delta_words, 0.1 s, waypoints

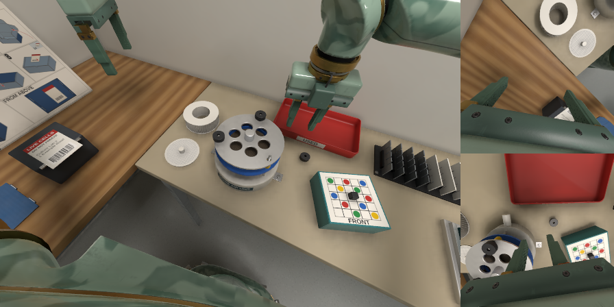R 160 278 274, -1 100 1, 97 1 -25, 37. L -268 203 422, 0 100 0, 6 0 -100, 110. Base. Head 17 56. Camera 409, 0 83 56, 100 0 0

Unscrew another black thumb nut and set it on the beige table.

R left 11 up 6 away 4 cw 16 L right 0 tipaway 0 B500500500 E496500
